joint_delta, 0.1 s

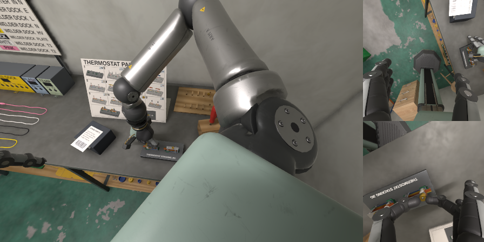R joints -67 141 44 124 -55 -2 156, 420 -218 53, 1 1 -100, 98 20 1, 8, tips 0 -15 129, 23 89 140, 0 11 131, -23 78 145. L joints 146 28 -110 121 -71 45 -88, 398 103 361, 0 0 -100, 0 -100 0, 126, tips 0 76 145, 23 -74 147, 0 -74 147, -23 -74 147. Torso joints 739. Base. Head -52 52. Camera 101 -60 638, 38 -48 -79, -79 -62 0

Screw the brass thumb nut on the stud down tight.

R498498502500498499539492t500514491i500499501m500478485r500500500 B500500500
